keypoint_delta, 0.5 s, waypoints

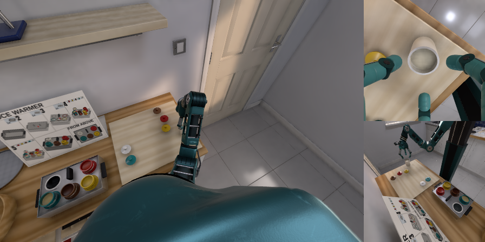R 20 608 425, 0 100 0, 50 0 -87, 67, tips 0 -42 152, 36 21 152, -36 21 152. Base. Camera 1606, 0 82 58, 100 0 0

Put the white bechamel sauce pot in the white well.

R499559500500500500499500500t500500500i500500500m500500500 B500500500
